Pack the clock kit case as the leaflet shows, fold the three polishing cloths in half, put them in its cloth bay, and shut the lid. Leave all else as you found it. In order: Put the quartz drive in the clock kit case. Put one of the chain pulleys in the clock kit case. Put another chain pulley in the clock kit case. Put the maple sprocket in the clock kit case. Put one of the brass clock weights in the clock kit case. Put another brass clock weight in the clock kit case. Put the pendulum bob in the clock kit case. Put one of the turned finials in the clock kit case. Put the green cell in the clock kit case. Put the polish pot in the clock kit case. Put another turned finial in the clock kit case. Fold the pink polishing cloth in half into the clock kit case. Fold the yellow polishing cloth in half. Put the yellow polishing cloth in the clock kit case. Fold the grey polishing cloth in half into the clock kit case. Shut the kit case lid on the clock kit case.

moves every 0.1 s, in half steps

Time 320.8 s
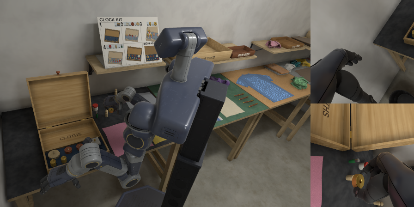C536 R460719519504591542400500509016t515524624i515566625m507545563r490543556l478542551e550708487 L437699372500600500600500506096t515512623i521394624m504394625r487393622l472396602e500708397

R475490415500490500500
R470490416498488500500
R468492418498488500500
R462494421500490500500
R457496425500492500500
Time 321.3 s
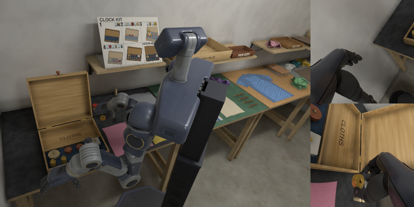C536 R450717497500591542400500499016t515524624i515566625m507545563r490543556l478542551e542709490 L437698372500600500600500506096t515512623i521394624m504394625r487393622l472396602e500708397

R450498428500492500500
R448498431500492500500
R446498433498492500500
R444500433498492502500
R444500433500494502500
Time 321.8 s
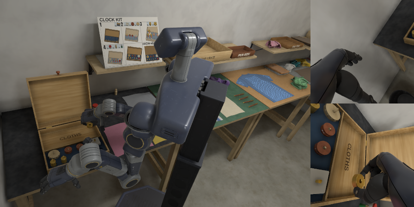C536 R435717478497591542400500492016t515524624i515566625m507545563r490543556l478542551e524706489 L437699372500600500600500506096t515512623i521394624m504394625r487393622l472396602e500708397

R443500435500494500500
R443498435498492500500
R443498435498492502500
R445500435500492502500
R445500435500494502500
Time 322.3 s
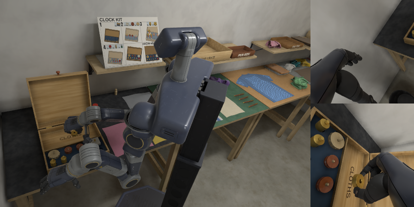C536 R419717460495591542401501486016t515524624i515566625m507545563r490543556l478542551e507699484 L437699372500600500600500506096t515512623i521394624m504394625r487393622l472396602e500708397

R444500433500494502500
R444500433498492502500
R445500435498492502500
R447504439500492502500
R460520455
